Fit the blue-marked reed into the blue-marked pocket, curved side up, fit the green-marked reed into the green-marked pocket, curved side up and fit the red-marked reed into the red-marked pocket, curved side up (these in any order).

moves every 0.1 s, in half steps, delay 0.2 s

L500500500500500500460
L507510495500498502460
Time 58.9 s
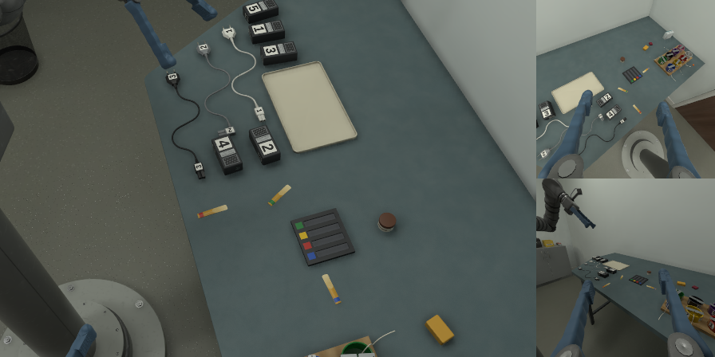C557 R450712312553507585584483449124e343747268 L467686441560573468454498411124e403683528

L518526488499494504460
L532550477498488509500
L544572467496482513500
L549592458497476517460
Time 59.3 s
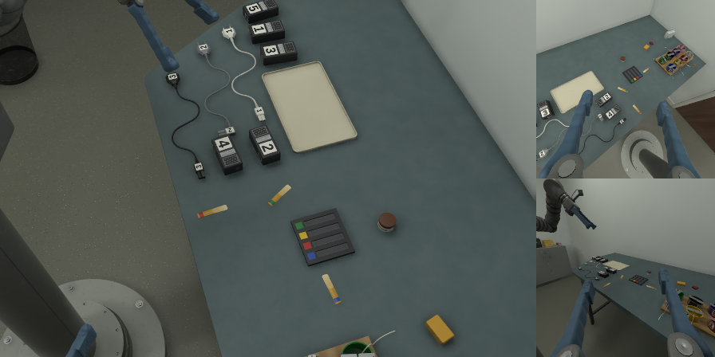C557 R450712312553507585584483449124e343747268 L469689439559574469457497410106e406685526

L547606450496472521460
L539616448496470521460
L528622447496470523460
L516626448496468523460e553548449
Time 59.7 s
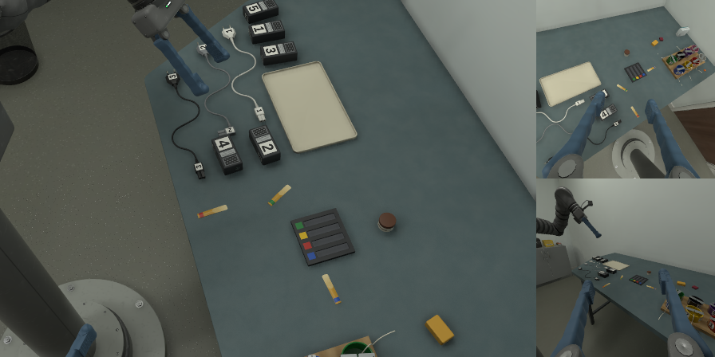C557 R450712312553507585584483449124e343747268 L477705432555580475470490405058e418693519

L506626450494468524472e544532457
L494628450494468524500e537524460
L486628452494468524500e534516465
L477628454494468524500e534512465
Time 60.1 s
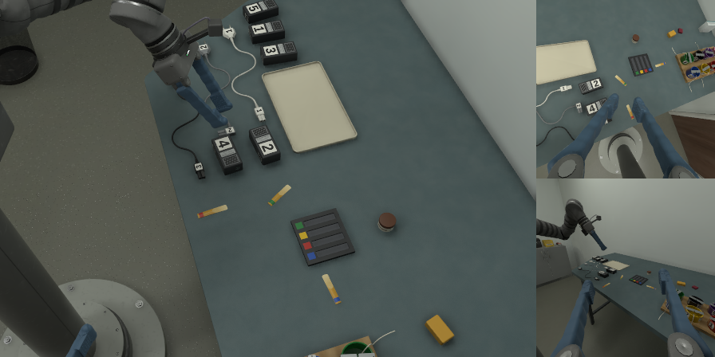C557 R450712312553507585584483449124e343747268 L479725424548586482489485402016e426699511

L471628455494468524500e532512465
L465626456494468524500e529514464
L461626459494468524500e527522462
L462620463496472521500e523524463
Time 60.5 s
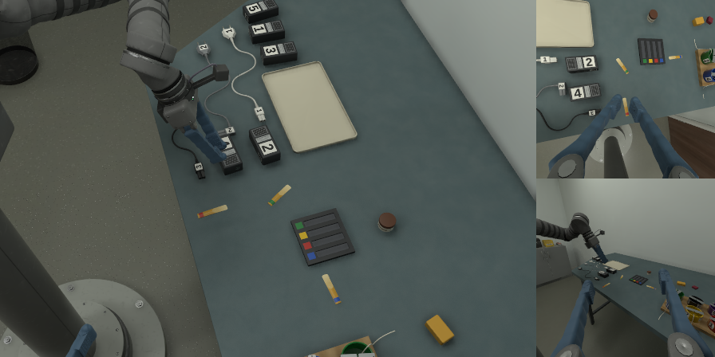C557 R450712312553507585584483449124e343747268 L475745417539591487509482402016e431701505

L465608468496474519500e518532466
L472590473497478517500e513528471
L480572482496482513500e510518478
L487550488498488511500e507508486
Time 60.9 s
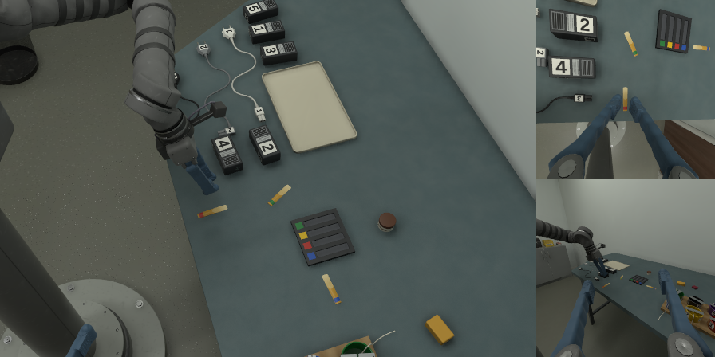C557 R450712312553507585584483449124e343747268 L469763411530595490525482405016e434705499

L495532493497492507500e503504493
L497518496
hold
L498506498
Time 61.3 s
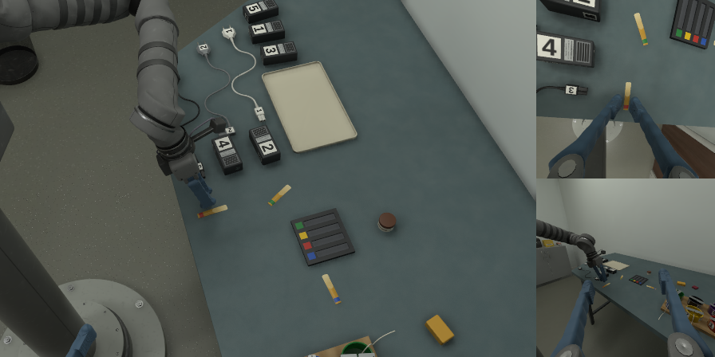C557 R450712312553507585584483449124e343747268 L468770410526596491532482407016e435707498

hold
L500502500
hold
hold
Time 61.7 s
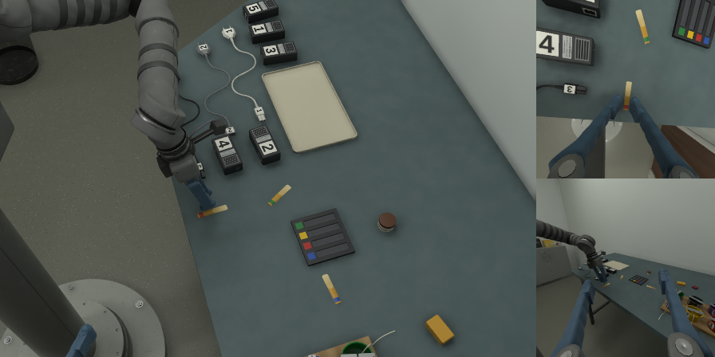C557 R450712312553507585584483449124e343747268 L468771409526596491532482407016e435707498

L507510496506498511500
L513522493513496522500
L516530491518496529500
L515532491518496531500
L509528494513496524500
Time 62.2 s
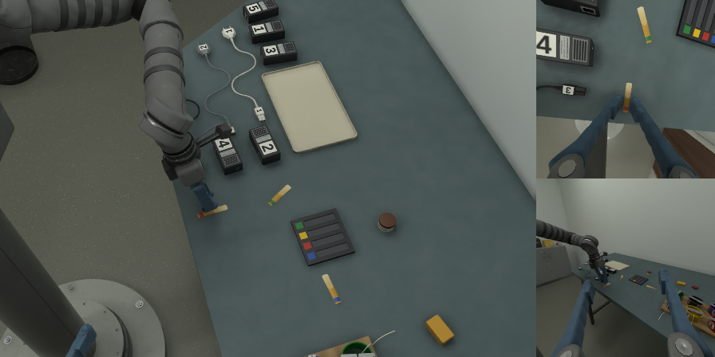C557 R450712312553507585584483449124e343747268 L469774409518598496535490407016e439707493

L505522497509498515500
L502520500504498507500
L500518500
hold
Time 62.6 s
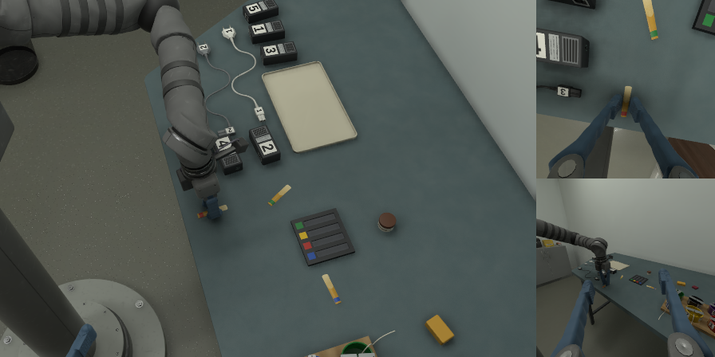C557 R450712312553507585584483449124e343747268 L471778408507600502537499407016e443707487

hold
hold
L500508500500500500492
hold
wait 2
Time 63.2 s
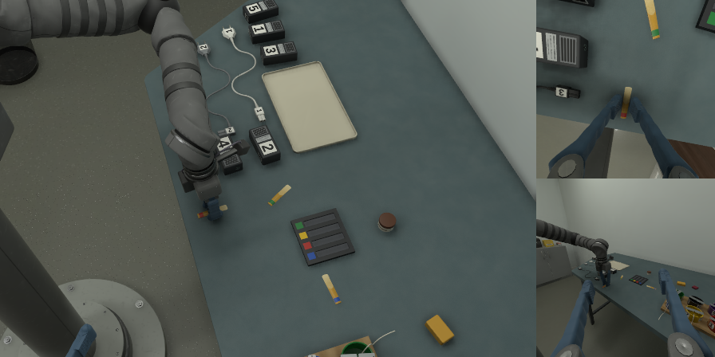C557 R450712312553507585584483449124e343747268 L471778408506600502537500407016e443708486

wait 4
L500500500
L504492497
L525476491496502493500
L554462483493502485500
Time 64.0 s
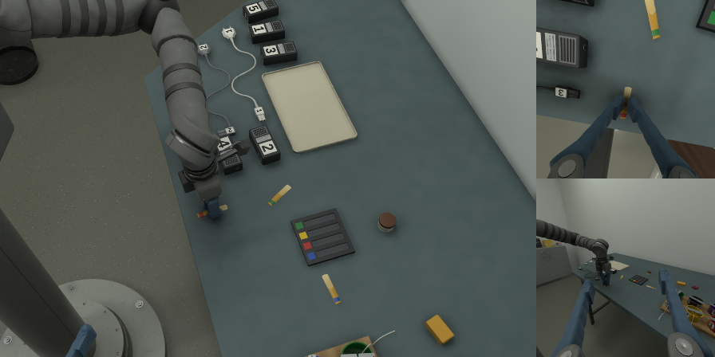C557 R450712312553507585584483449124e343747268 L471778408506600502537500407006e443708486

L591460474487504476500
L619466464484506471500e512486489
L637476459484506469500e518486478
L644484457486506470500e522490465
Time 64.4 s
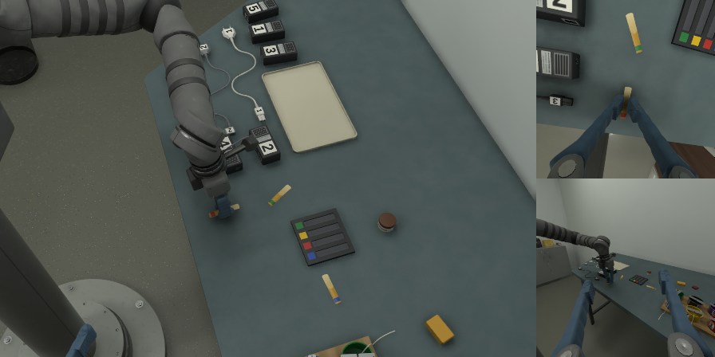C557 R450712312553507585584483449124e343747268 L482773404516599497535491407006e444706485

L646490457492504479500
L645496459498504490500
L637500461505504505500
L628504465512502518500
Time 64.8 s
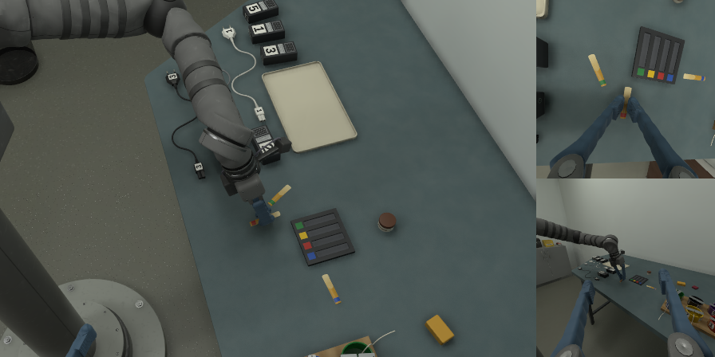C557 R450712312553507585584483449124e343747268 L505771398527596491530483406006e449704477

L612508468513502524500
L594510471513502524500
L577512477513502522500
L560514482510500518500
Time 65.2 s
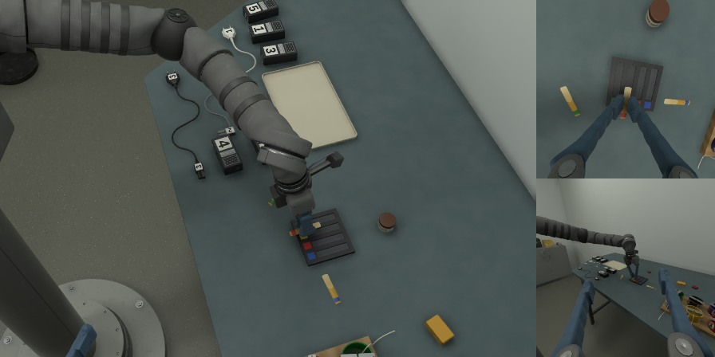C557 R450712312553507585584483449124e343747268 L524772392516599497531492405006e456699455

L544518485507500513500
L527516491505500507500
L513514495
hold
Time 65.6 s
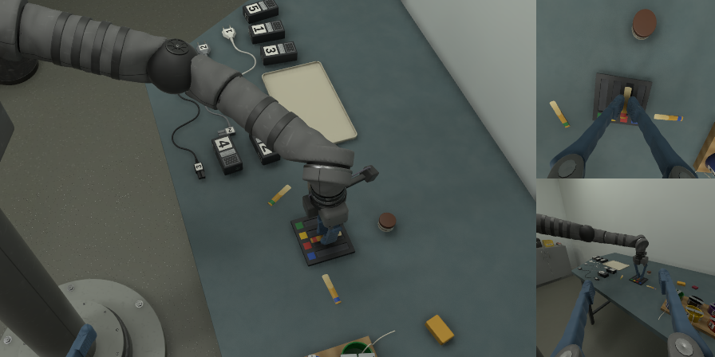C557 R450712312553507585584483449124e343747268 L532775390506600501531499405006e457696432

hold
hold
L500502500
L500502500
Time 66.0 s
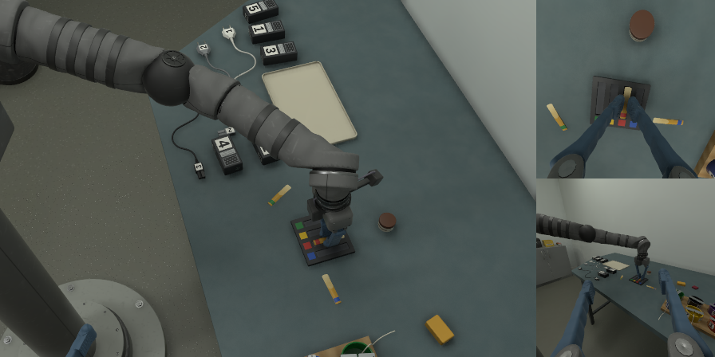C557 R450712312553507585584483449124e343747268 L533776390506600502530500405006e457696428

hold
hold
hold
L500500500500500500506
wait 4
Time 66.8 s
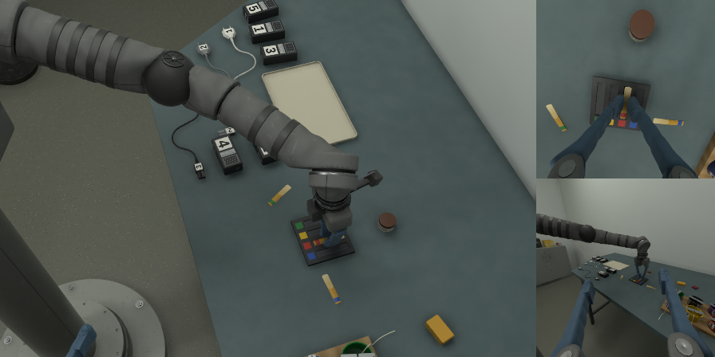C557 R450712312553507585584483449124e343747268 L533776390507600502530500405012e457696428

hold
L498486502497498496504
L495470505495494493500
L489456514491490485500
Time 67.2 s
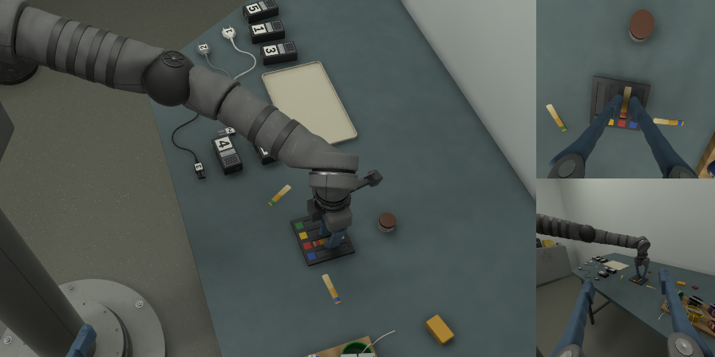C557 R450712312553507585584483449124e343747268 L533776390507600502530500405016e457696429

L476452525488484480500
L461454538485478474500
L447458553483474475500
L432466567484470479500
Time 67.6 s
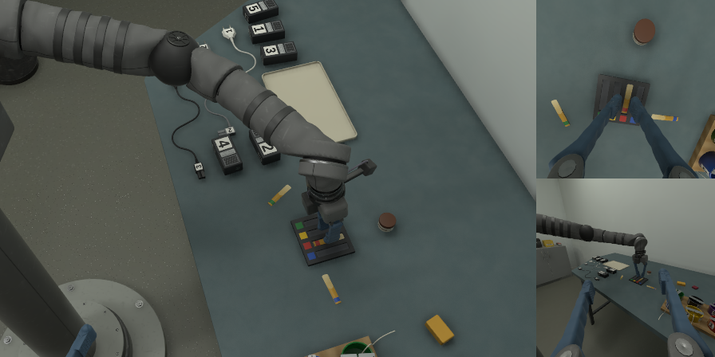C557 R450712312553507585584483449124e343747268 L531770392515599499536493407016e458696451

L421476577485468485500
L412492583487464494500
L411502585490462500500
L418514579490464502500
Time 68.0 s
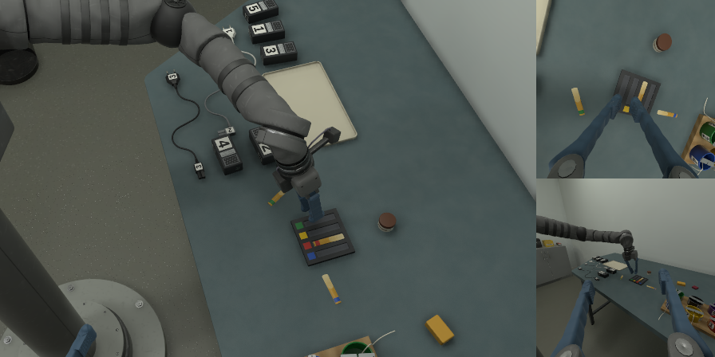C557 R450712312553507585584483449124e343747268 L520764402528596494549480415016e451699476

L428524571492470502500
L445530554494476501500
L463530538496482499500
L478526521496486499500
